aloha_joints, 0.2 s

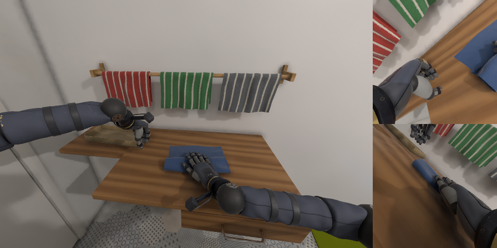R joints 68 34 -87 120 9 -63 75, 540 4 759, 42 20 -88, 80 37 47, 29, tips 56 104 74, 26 142 97, 4 153 102, -17 145 97, -40 123 85. L joints 115 50 -110 99 -101 61 -131, 610 236 874, 0 0 -100, -100 8 0, 27, tips 15 -26 124, 21 -67 125, 4 -68 126, -12 -68 122, -28 -70 109. Torso joints 487. Base. Head 5 28. Camera 141 8 1227, 88 8 -47, 9 -100 0
[2.013, 0.878, -1.922, 1.728, -1.766, 1.058, -2.293, 0.28, 0.015, -0.026, 0.124, 0.021, -0.067, 0.125, 0.004, -0.068, 0.126, -0.012, -0.068, 0.122, -0.028, -0.070, 0.109, 1.193, 0.600, -1.513, 2.095, 0.158, -1.105, 1.312, 0.30, 0.056, 0.104, 0.074, 0.026, 0.142, 0.097, 0.004, 0.153, 0.102, -0.017, 0.145, 0.097, -0.040, 0.123, 0.085, 0.487, 0.000, 0.000, 0.000, 0.088, 0.489]

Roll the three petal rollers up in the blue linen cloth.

[2.012, 0.877, -1.922, 1.727, -1.766, 1.057, -2.293, 0.28, 0.015, -0.025, 0.125, 0.021, -0.067, 0.125, 0.004, -0.068, 0.125, -0.012, -0.068, 0.122, -0.028, -0.070, 0.109, 1.199, 0.593, -1.507, 2.063, 0.172, -1.081, 1.302, 0.30, 0.056, 0.104, 0.074, 0.027, 0.143, 0.097, 0.004, 0.153, 0.102, -0.017, 0.145, 0.097, -0.040, 0.122, 0.086, 0.487, 0.000, 0.000, 0.000, 0.088, 0.490]
